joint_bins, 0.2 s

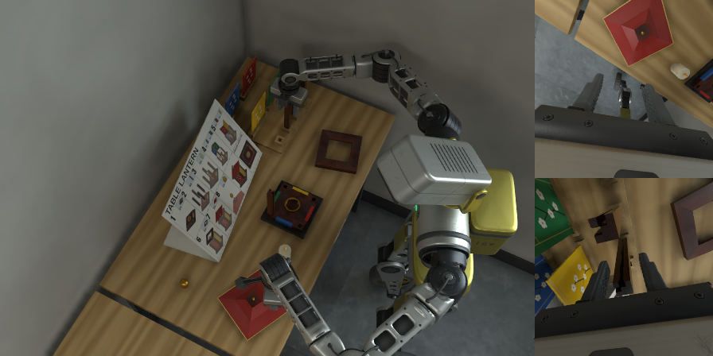R joints 51 61 -54 75 73 -86 120, 467 -448 126, 0 0 -100, -93 36 0, 45. L joints 86 50 -86 102 -92 92 -128, 450 220 239, 0 0 -100, 0 -100 0, 60. Torso joints 488. Base. Camera 404 699 1856, 5 -45 -89, -100 -10 -1

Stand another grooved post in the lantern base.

128 128 128 128 128 128 128 20 128 128 128 128 128 128 128 138 128 128 128 128
